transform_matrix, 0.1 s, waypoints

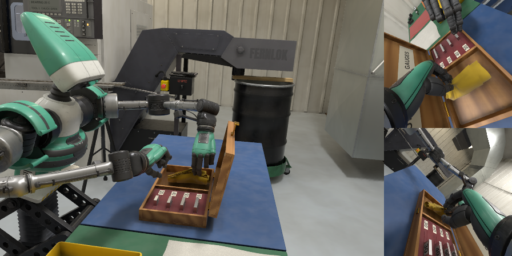R 469 -113 960, 32 58 -75, 4 79 62, 18, tips 15 30 125, 24 64 125, 6 64 125, -10 41 66, -21 39 60. L 575 -1 918, 0 14 -99, 0 99 14, 0, tips 15 -38 125, 24 -51 125, 7 -51 127, -10 -43 56, -22 -41 51. Base. Camera 670 -979 1344, -12 96 -27, 99 14 5
right matrix: -0.948 0.038 0.317 0.469 0.224 0.787 0.575 -0.113 -0.228 0.616 -0.754 0.960; gripper: 0.018; thumb: 0.015 0.030 0.125; index: 0.024 0.064 0.125; middle: 0.006 0.064 0.125; ring: -0.010 0.041 0.066; little: -0.021 0.039 0.060
left matrix: -1.000 -0.003 0.001 0.575 -0.003 0.991 0.135 -0.001 -0.001 0.135 -0.991 0.918; gripper: 0.000; thumb: 0.015 -0.038 0.125; index: 0.024 -0.051 0.125; middle: 0.007 -0.051 0.127; ring: -0.010 -0.043 0.056; little: -0.022 -0.041 0.051
base: 0.000 0.000 0.000

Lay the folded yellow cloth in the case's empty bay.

right matrix: -0.944 -0.081 0.319 0.491 0.157 0.741 0.653 -0.067 -0.289 0.666 -0.687 0.947; gripper: 0.019; thumb: 0.015 0.031 0.124; middle: 0.006 0.063 0.125; little: -0.021 0.039 0.059
left matrix: -1.000 -0.004 0.002 0.575 -0.003 0.990 0.143 -0.001 -0.002 0.143 -0.990 0.918; thumb: 0.017 -0.059 0.118; index: 0.022 -0.044 0.123; middle: 0.005 -0.041 0.121; ring: -0.011 -0.043 0.055; little: -0.021 -0.041 0.051
